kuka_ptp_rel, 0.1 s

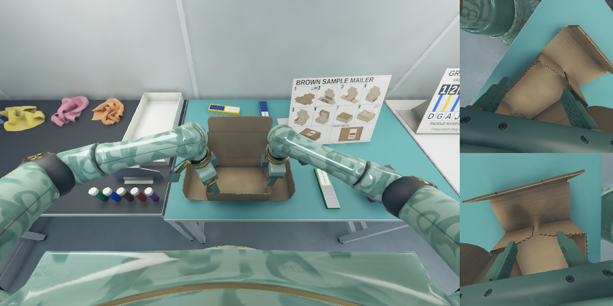R joints 43 31 -66 96 83 -108 1, 407 -150 84, 2 0 -100, -100 0 -2, 67. L joints 54 30 -79 107 92 -100 43, 356 66 137, -3 -16 -99, 88 46 -10, 86. Torso joints 490. Base. Head 0 55. Camera 96 0 667, 57 0 -82, 0 -100 0

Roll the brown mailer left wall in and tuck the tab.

R: GRIP(67.6)
L: PTP_REL {A1 -1.04, A2 4.13, A3 2.35, A4 0.66, A5 0.93, A6 3.21, A7 0.94}
L: GRIP(98.4)
